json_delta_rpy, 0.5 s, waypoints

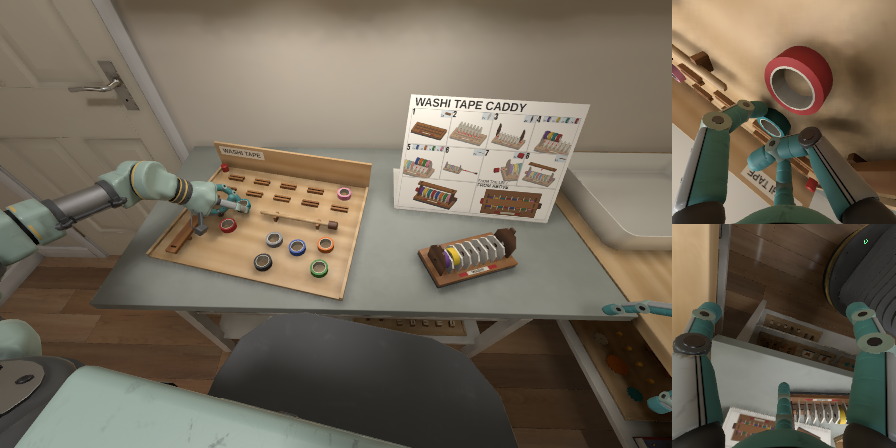R 303 -469 102, 0 0 -100, 0 100 0, 142, tips 0 -82 147, 71 41 147, -71 41 147. L 540 396 15, 49 -40 -78, -60 49 -63, 45, tips 0 -29 103, 26 -15 147, -29 -16 148. Base. Head 12 50. Camera 100 15 548, 63 13 -76, 20 -98 0

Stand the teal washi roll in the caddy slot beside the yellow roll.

{"right": {"position": {"x": 0.0, "y": 0.1, "z": 0.1}}, "left": {"position": {"x": 1.4, "y": -4.9, "z": 24.5}, "rotation": {"roll": 0.6, "pitch": -0.3, "yaw": -1.7}, "grip": 0.20, "thumb": {"thumb_x": 0.0, "thumb_y": -0.1, "thumb_z": 0.2}, "index": {"index_x": -6.0, "index_y": 1.3, "index_z": -1.7}, "middle": {"middle_x": 5.6, "middle_y": 1.6, "middle_z": -1.1}}, "base": {"forward": -0.1, "left": 0.2, "turn_left": 0.0}}
